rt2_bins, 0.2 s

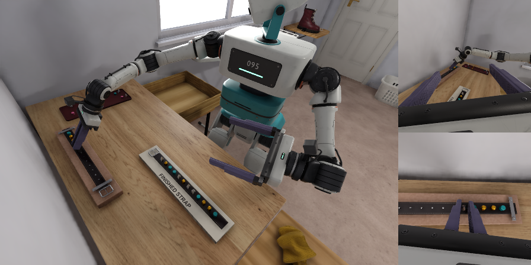R 679 -449 57, 53 -18 -83, -31 -95 0, 18. L 489 98 303, 16 -98 -7, -93 -17 33, 128. Base. Camera 862 252 692, -62 -39 -68, -60 80 8

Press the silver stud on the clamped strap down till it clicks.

0 129 128 132 137 152 129 220 128 128 128 128 128 128 0 128 128 128
